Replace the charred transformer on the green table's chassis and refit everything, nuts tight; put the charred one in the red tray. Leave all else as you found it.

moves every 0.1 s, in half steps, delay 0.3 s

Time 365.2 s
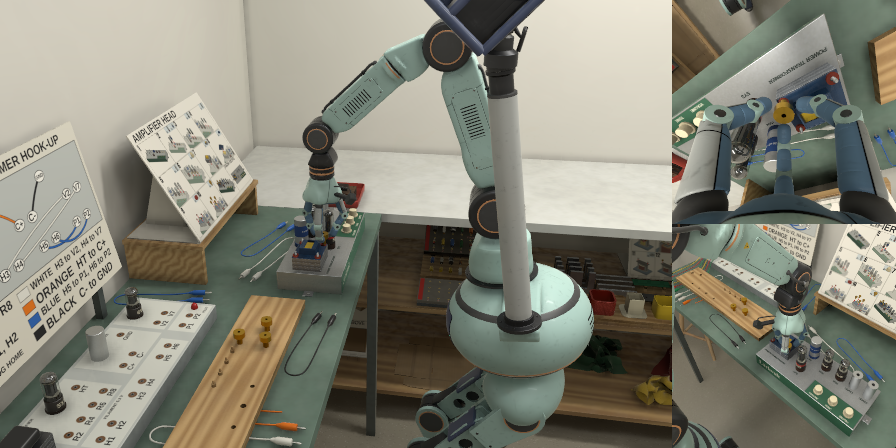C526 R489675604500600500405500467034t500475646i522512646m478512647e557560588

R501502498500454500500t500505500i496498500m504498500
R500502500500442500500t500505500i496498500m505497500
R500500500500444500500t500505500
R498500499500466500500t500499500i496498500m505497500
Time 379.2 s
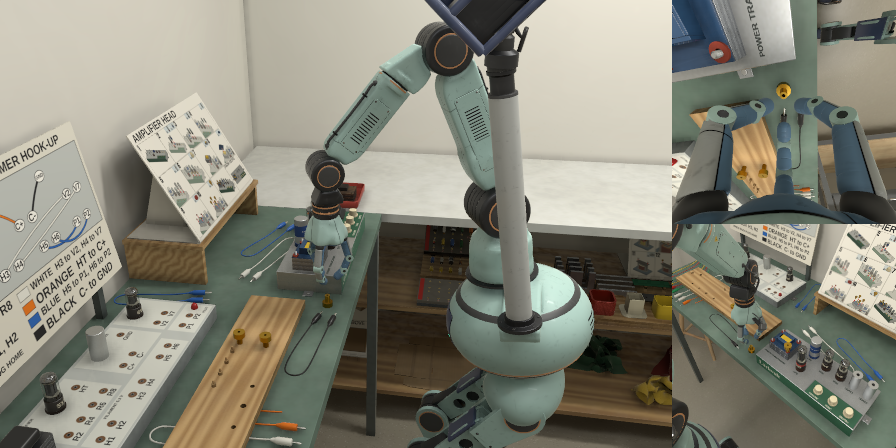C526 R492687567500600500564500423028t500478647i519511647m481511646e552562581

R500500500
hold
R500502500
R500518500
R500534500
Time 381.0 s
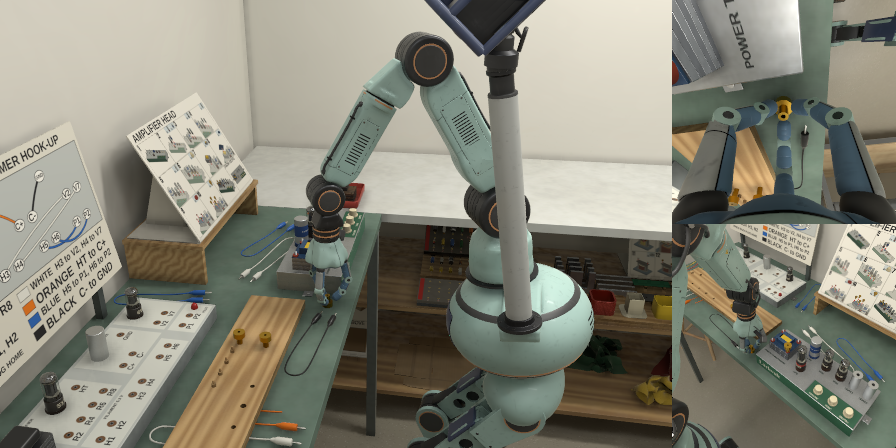C526 R492698567500600500564500423019t500483647i515509647m484509646e544566579

Rt500500499i499499500m504497500
Rt500503499i496498498m502498499
Rt500508496i490494494m508495495
Rt500511495i487492492m511494493
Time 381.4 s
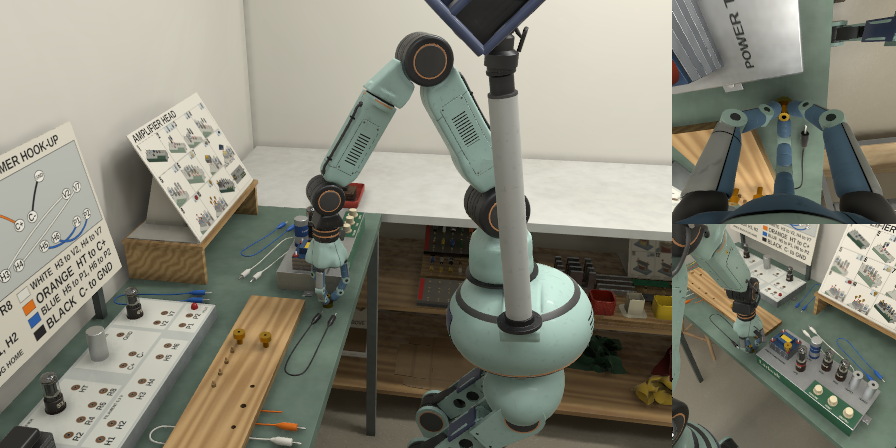C526 R492698567500600500564500423009t500488647i511506648m489507647e544566579

hold
hold
hold
hold
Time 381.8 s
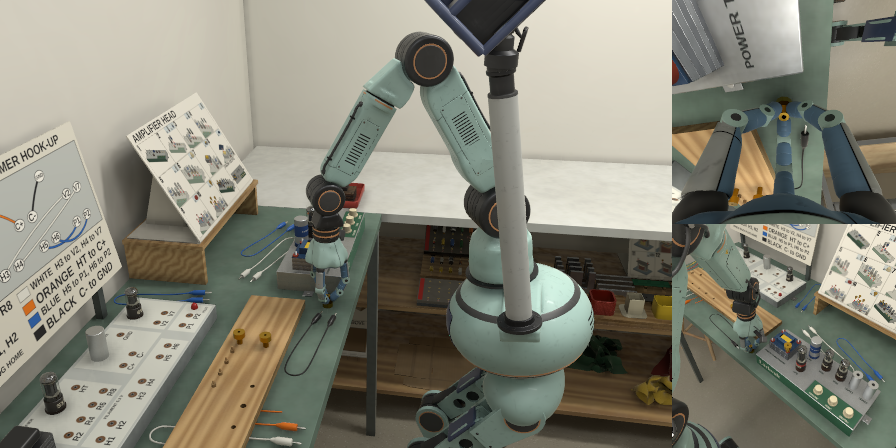C526 R492698567500600500564500423007t500489647i510506647m490506646e544566579

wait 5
R500498500
R500492500
R500484500
R500470500
R502458501
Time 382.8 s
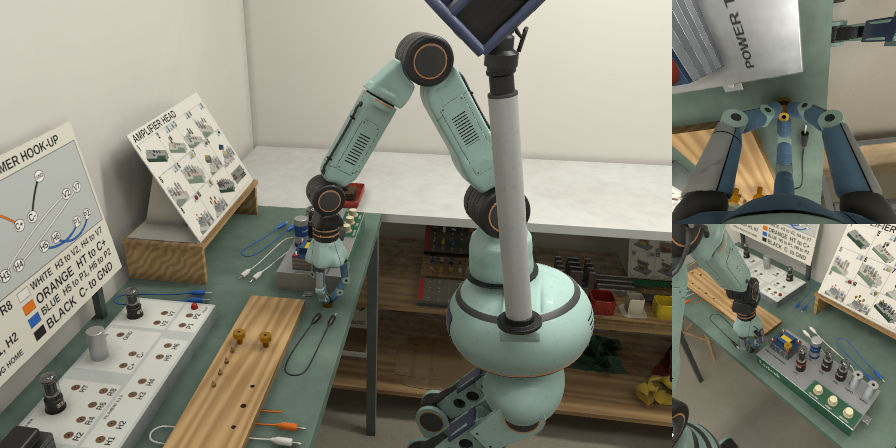C526 R492697567500600500564500423007t500489647i510506647m490506646e544566579

R502462501
R500470500i489491493
R495474496505500504500
R491476491511500509500
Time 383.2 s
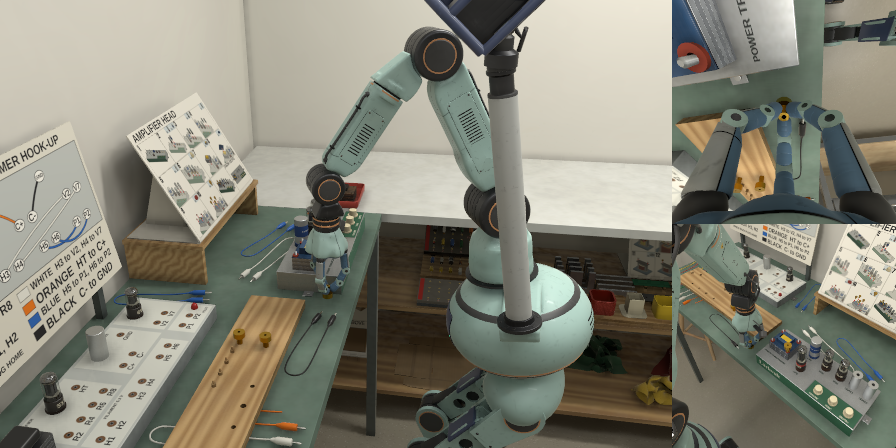C526 R492690567500600500564500423007t500489647i510506647m490506646e548563580

R489484486517500512500
R483490484519500515500
R480494480522500519500
R480496480525500522500
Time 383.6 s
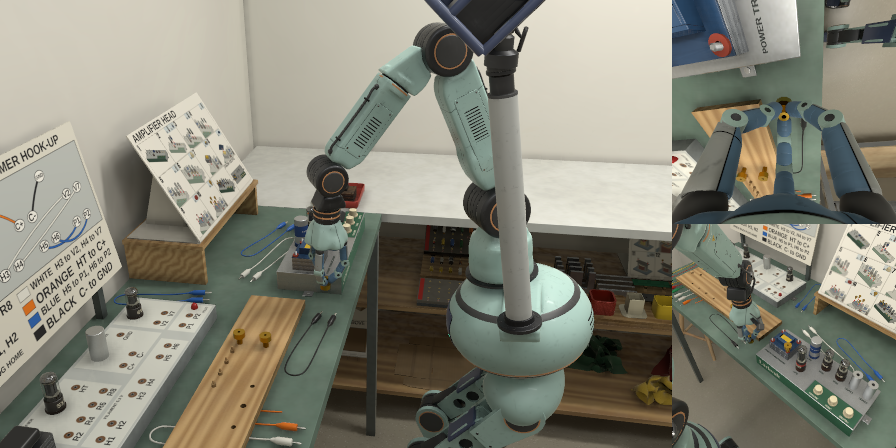C526 R491685566496600506564507423007t500489647i510505647m490506646e553561580

R479498479527500523500
R478502477527500523500t500511495m510493494
R478504477527500523500t500510495m509493494
R477506479527500523500
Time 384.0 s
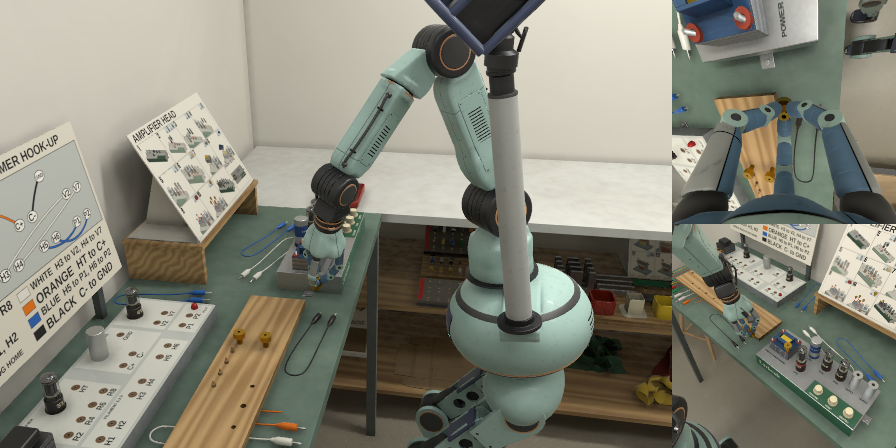C526 R486683562481595523561530427007t500489647i510505647m490506646e553561576

R477508479527500523500
R477510479527500523500
R477512479529500524500m509494495
R477514479529500524500t500511494i487491492m510493494
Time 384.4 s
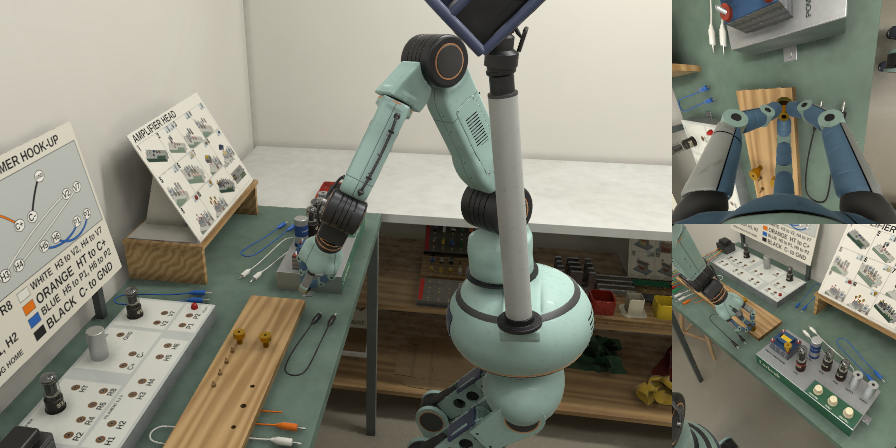C526 R480684558466584542554554436007t500489647i510505647m490506646e547565568

R477514479528500526500i488491492m510494494
R479516479529500524500t500512494i486491491m511493493
R477516479527500523500t500513493i485490490m513492492
R478516481523500521500i484489489m513491491
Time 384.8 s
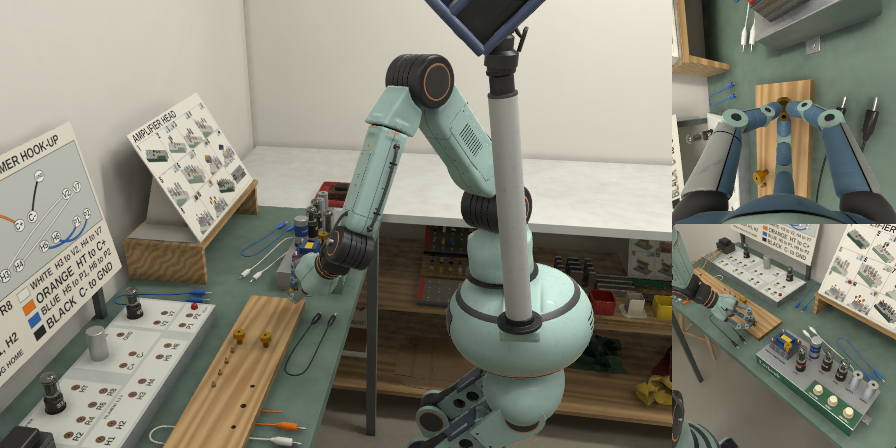C526 R475686554452566558543575449007t500489647i510505647m490506646e539572556

R483516484522498519500
R486512487518498515500
R493506492511500509500
hold
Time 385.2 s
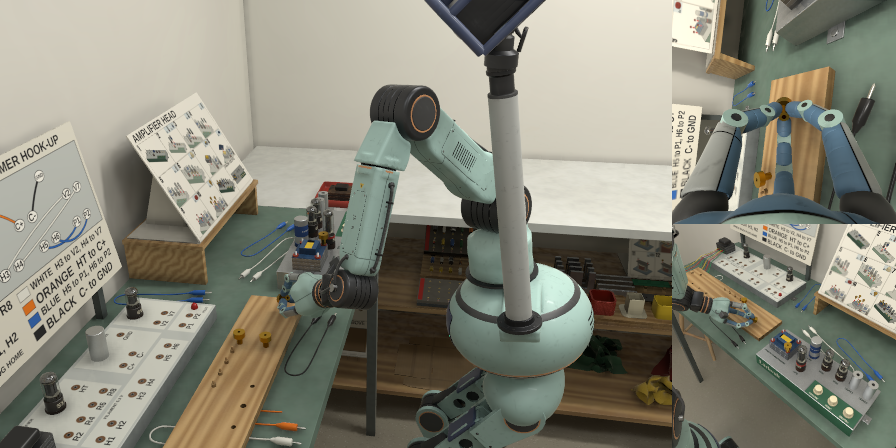C526 R469690549442543569528590467006t500489647i510505647m490506646e530586541

hold
R499510502
R500522500
R500522500
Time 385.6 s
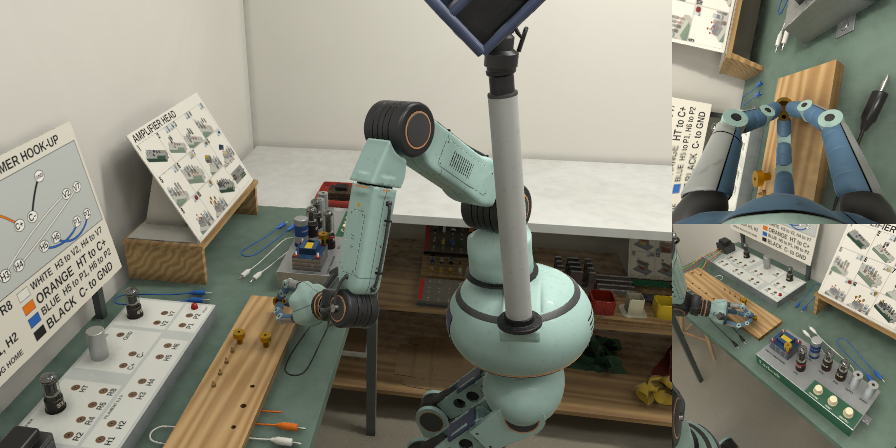C526 R468690548441537571524593471006t500489647i510505647m490506645e528590538

R500516500
hold
R500504500
Rt501512494i486490491m510493494
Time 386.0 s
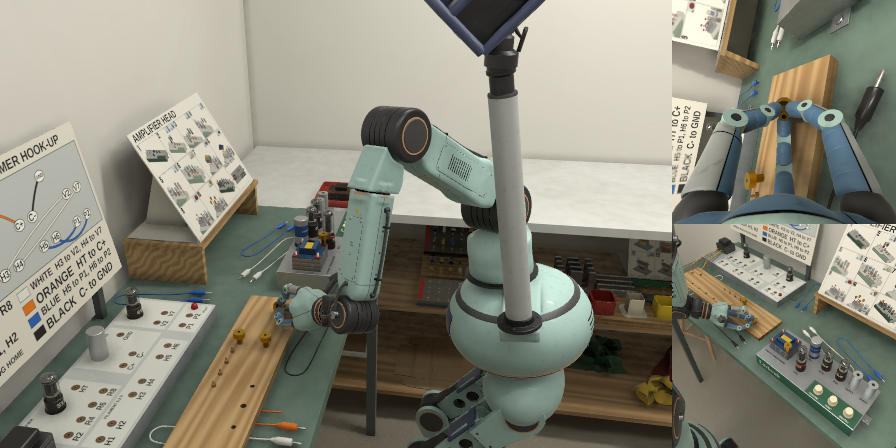C526 R468694548441537571524593471006t500489647i510505647m490506645e527592537

R500500500t501510495i489492493m508494495
hold
hold
R500502500t501510495
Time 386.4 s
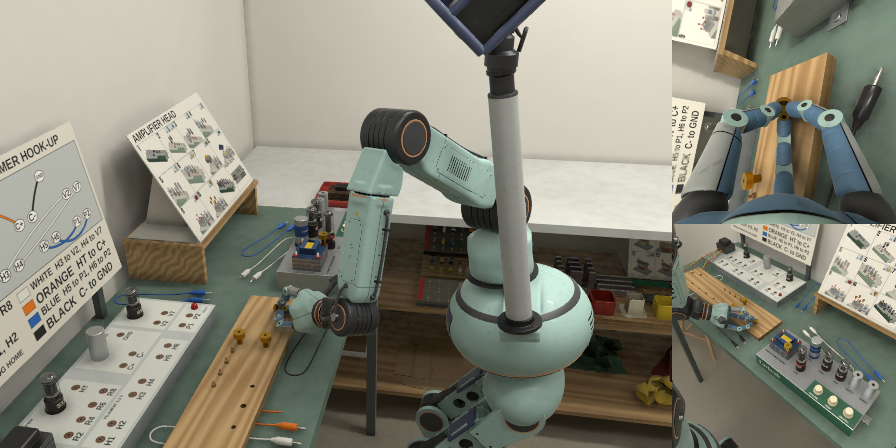C526 R468695548441537571524593471006t500489647i510505647m490506646e526593536

hold
hold
Rt500508496i492494495m506496497
R499502502t500503499i497498499m502499499
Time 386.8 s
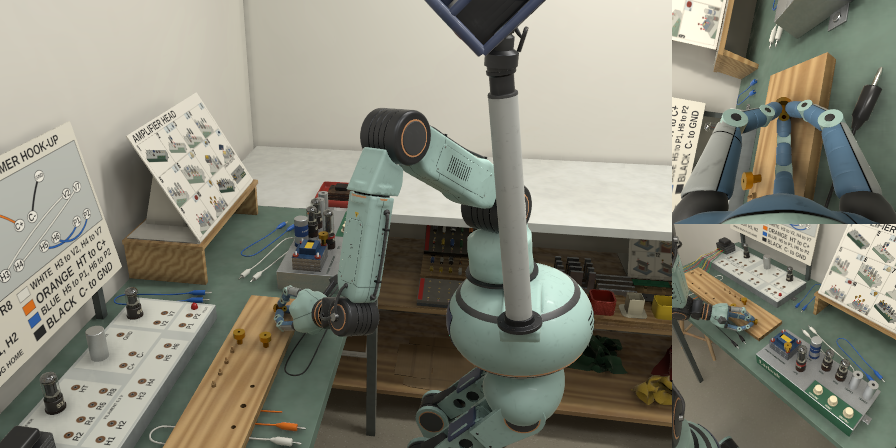C526 R468695548441537571524593471007t500489647i510505647m490505646e526593536

Rt500499500i501501500m499501500
Rt500497500i503501500m497501500
Rt500495500i504502500m496502500
Rt500488499i510506499m490506500
Rt500490500i508505500m493505501
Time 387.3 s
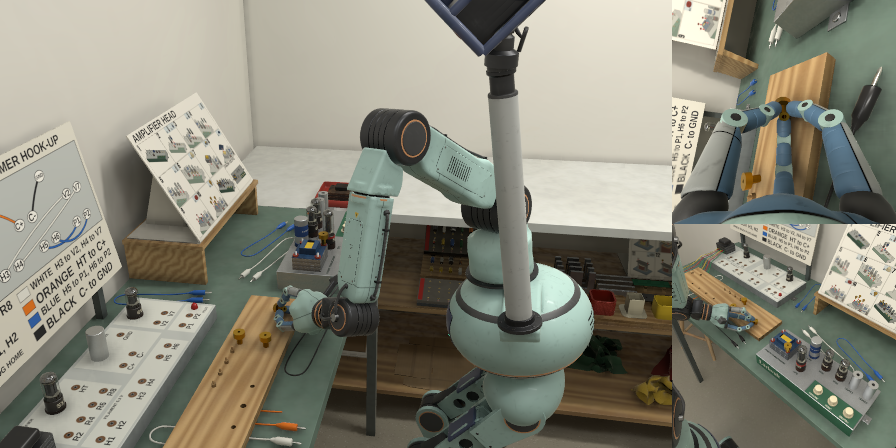C526 R468695548441537571524593471010t500487647i511506647m489506646e526593536

Rt500495500i506504500m494505501
Ri504503500m495504501
Rm495505501
Ri502503500
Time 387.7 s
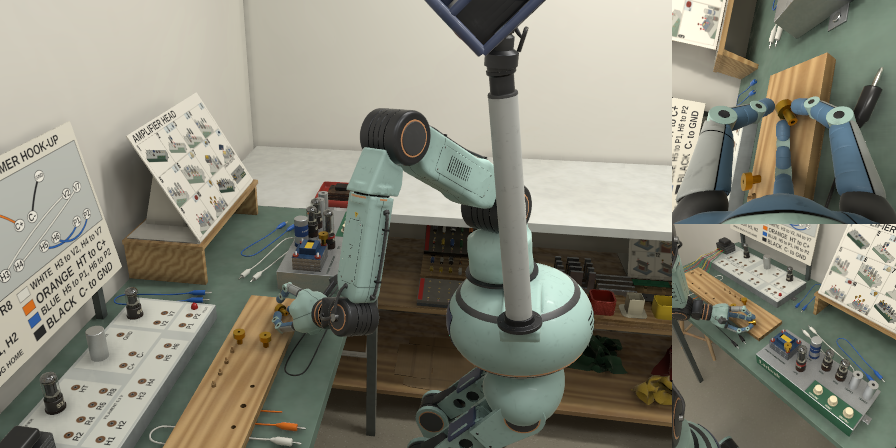C526 R468695549441537571524593471027t500476647i519510646m482509646e526593536

Rm496506502
Ri501503501
R498500499m496506502
R498498499m497506501
R500496500m497506501
R501494498i499500500m498505501
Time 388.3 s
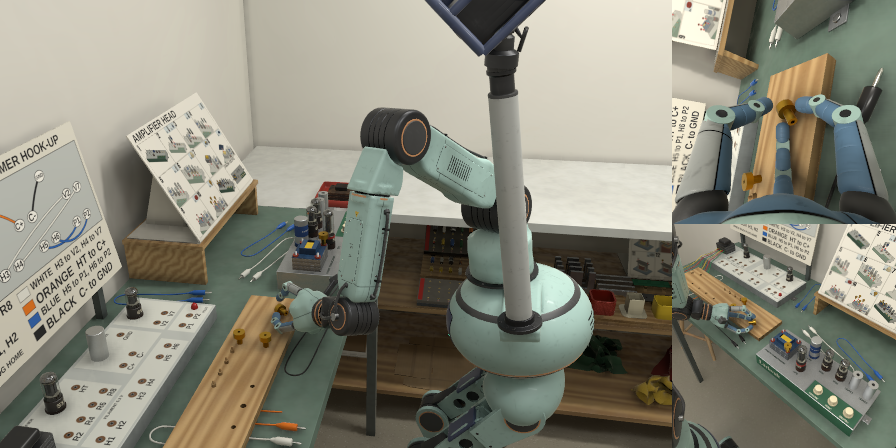C526 R468695549441537571524593471032t500477647i521512646m479511647e526593536

R502492496i499499500
R502486496i499498500m500502500
R503480497m502497499
R503476497497500497500m502496499
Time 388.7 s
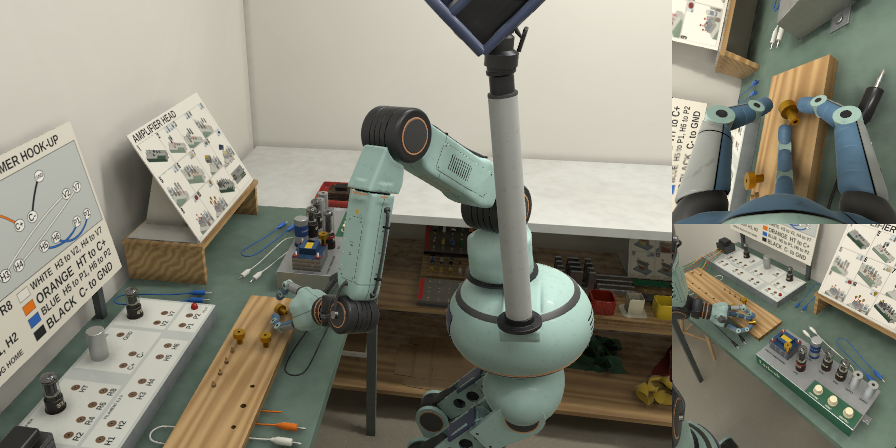C526 R468693548441538571524593471035t500477647i521513647m477515647e527592537

R500482500482500485500
R498488504468500474500
R498492505462500468500m501499500
R496492505459500464500
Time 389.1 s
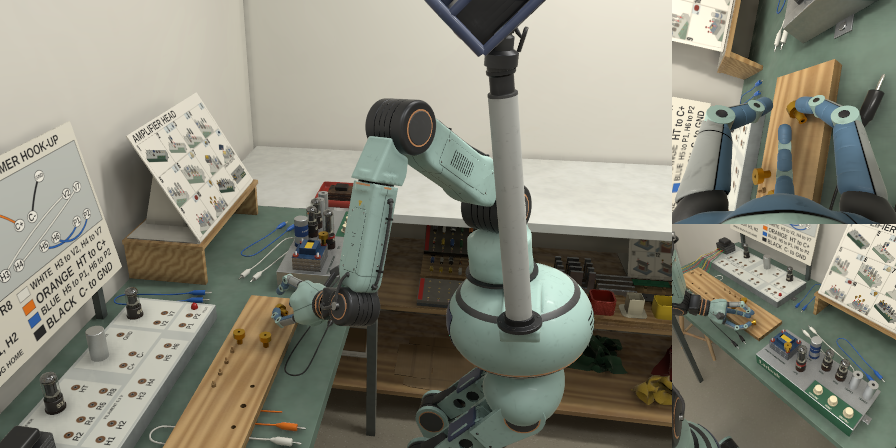C526 R469689548442541570526591469032t500477647i521512647m478513647e529589538

R494490504458500466500
R493488506460500467500
R492486507458500466500
R491486509460500467500
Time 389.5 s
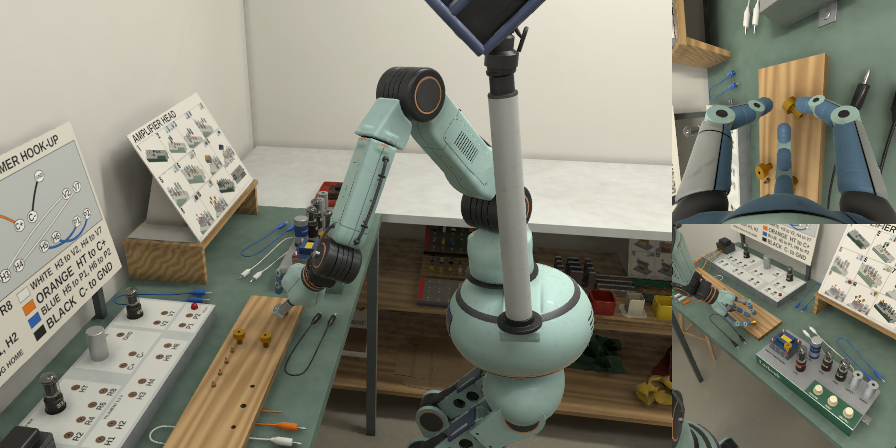C526 R468688548458574552548567443031t500477647i521512647m479512647e536575555

R490486508460500467500
R490488508458500466500
R491492509458500466500
R492492507461500469500
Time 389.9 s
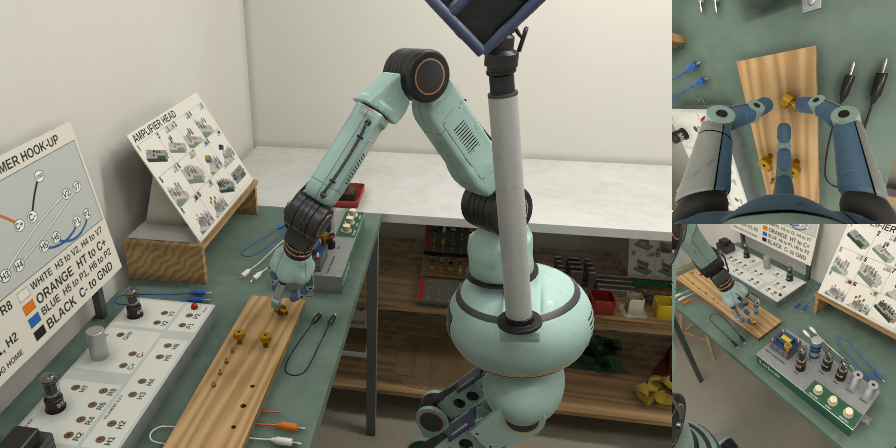C526 R467686549476593529559538429031t500477647i521512647m479512647e538571564

R494492504476500480500
R497494503
hold
R500498500
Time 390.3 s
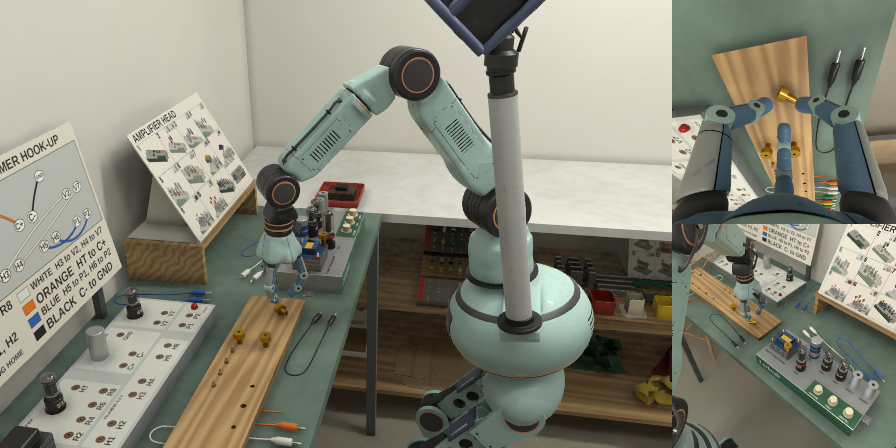C526 R466684550499600501564501423031t500477647i521512647m480512647e535571573

hold
hold
hold
R496510509483498484500
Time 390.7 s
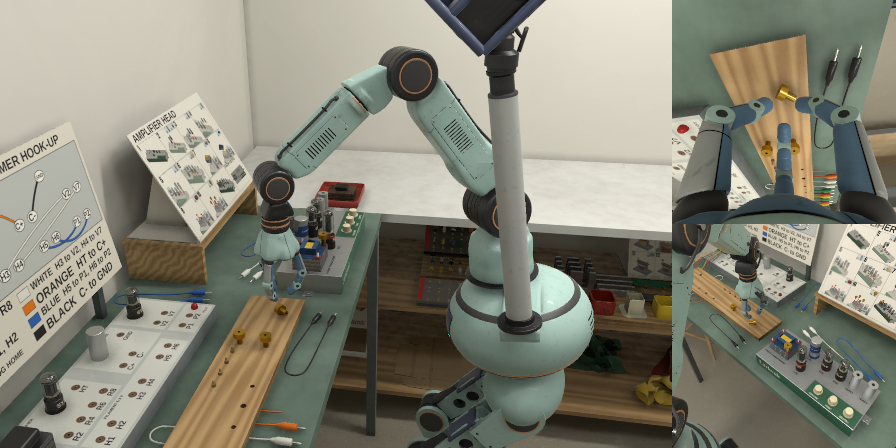C526 R466684550500600500564500423031t500477647i521512647m480512647e535572573

R491520516464498468500
R487532520457498463500
R491538516460498467500
R498534505474500480500
R503526497490500493500
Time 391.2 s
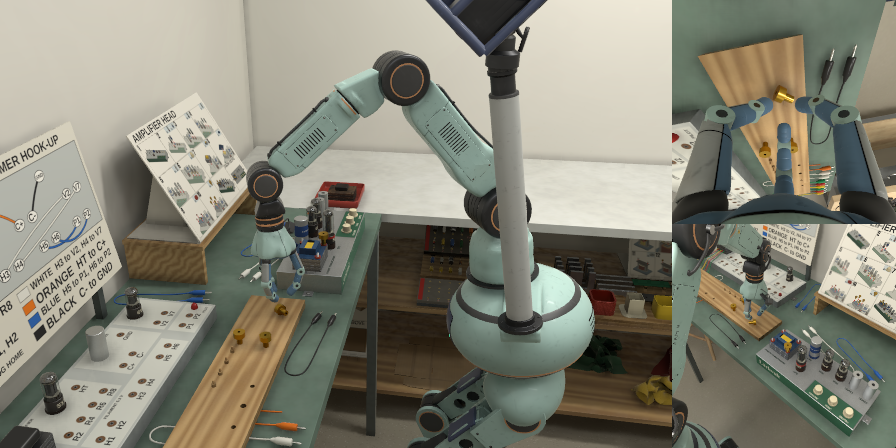C526 R465686552511599488563483425031t500477647i521512647m480512647e529575575

R507520494
R505516494
R502510496
hold
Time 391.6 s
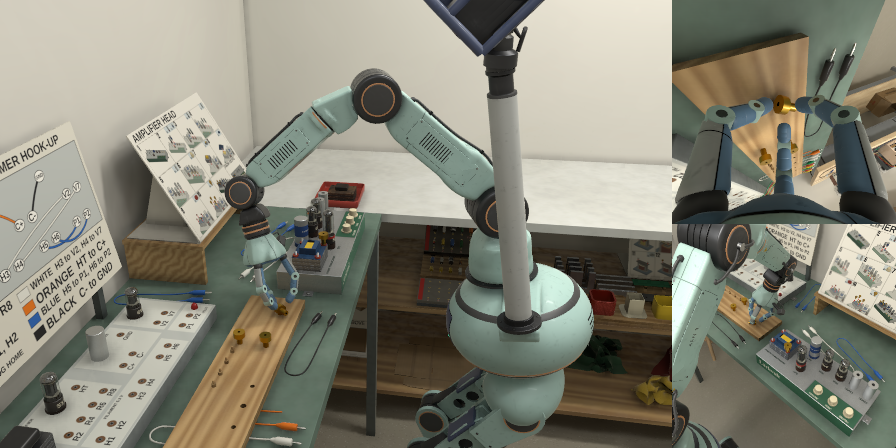C526 R465692553527591469559459431031t500477647i521512647m480512647e519585579

hold
Rt500504500i495498500m505497500
hold
Rt500505500i495497500m505497500
Rt500504500i495497500m505497500
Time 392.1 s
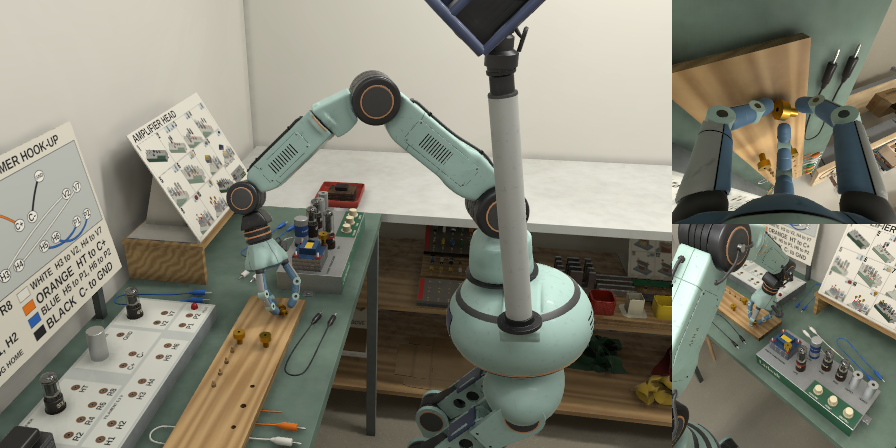C526 R466695552527591469560459431030t500478646i520512647m480512647e519585579

Rt500504500i495497500m505497500
Rt500504500i497498499m501499499
Rt500501499i497498498m503498498
Rt500504498i493496496m508495496
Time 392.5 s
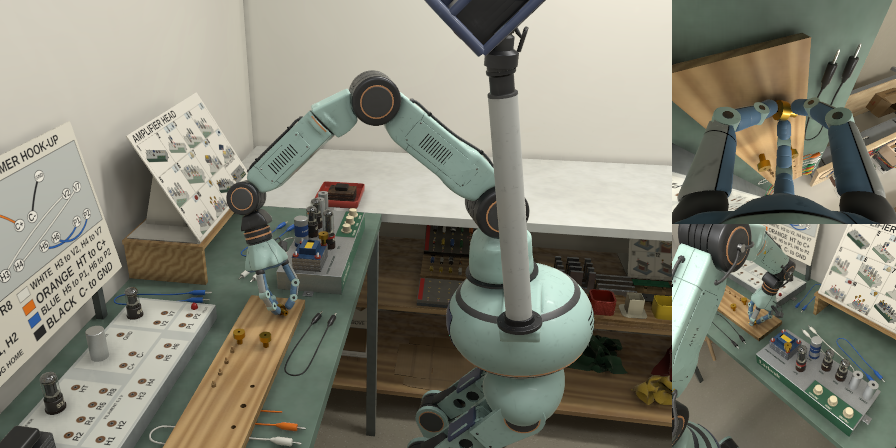C526 R466695552527591469560459431019t500483646i515509647m485509647e519585579

Rt500507496i489493494m512493494
Rt500509496i489493494
hold
R500502500i494494496m506493496
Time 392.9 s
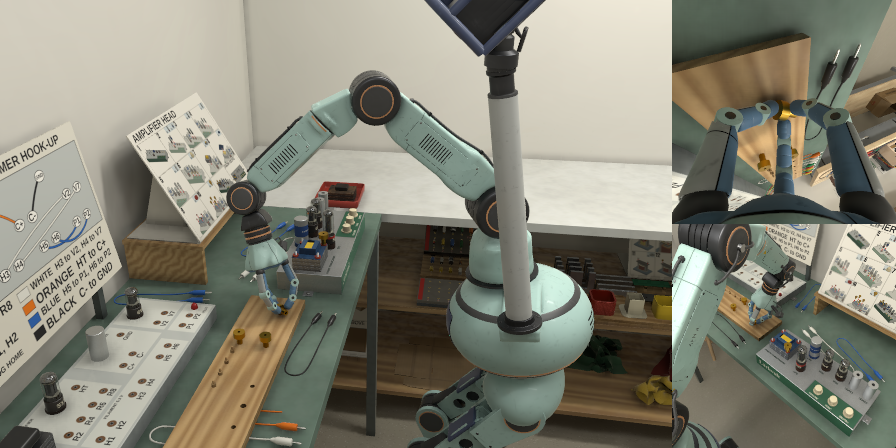C526 R466695552527591469560459431016t500484646i514508647m486508647e519585579

R500504500
Ri494493496
hold
Ri495493496m505492496
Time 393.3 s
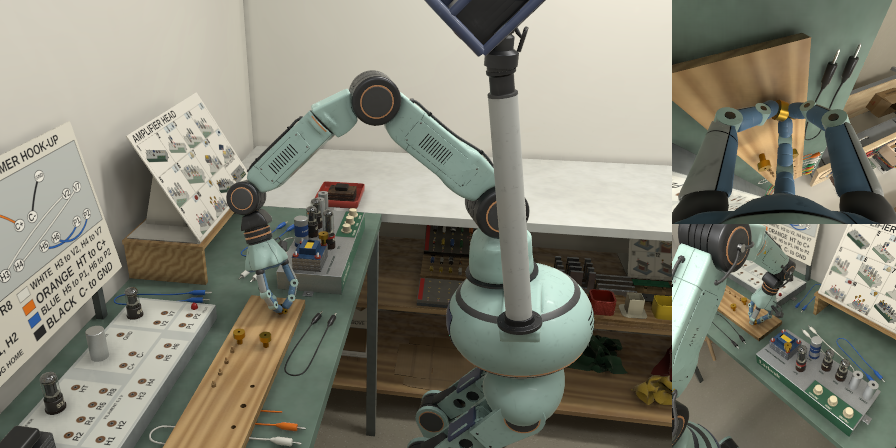C526 R466695552527591469560459431011t500484646i510508645m490508645e518585579

hold
hold
hold
Ri496492497m504492497
hold
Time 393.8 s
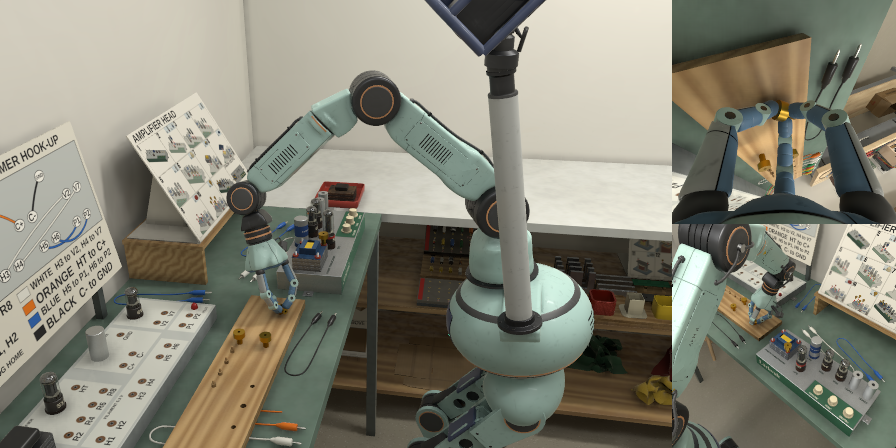C526 R466695552527591469560459431011t500485646i510508645m490508645e518585579

R501500498
R501494498
R500486500t500510495m503491497
R500478500
R500474500i497493498
R500474500
